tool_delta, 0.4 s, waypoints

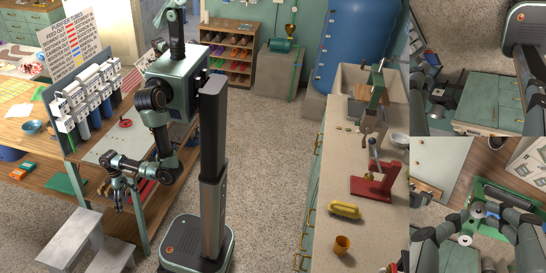R -309 1056 2014, 0 100 0, -18 0 98, 23, tips 0 -21 145, 12 19 146, -12 20 147. L -384 1216 1034, 29 92 -28, 38 16 91, 126, tips 0 75 145, 12 -74 147, -12 -74 147. Base. Camera 1293, -1 62 78, 100 1 0

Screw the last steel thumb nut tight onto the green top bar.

R498502500500499394495t500504499i500498499m500496499 L500500500 B500500500
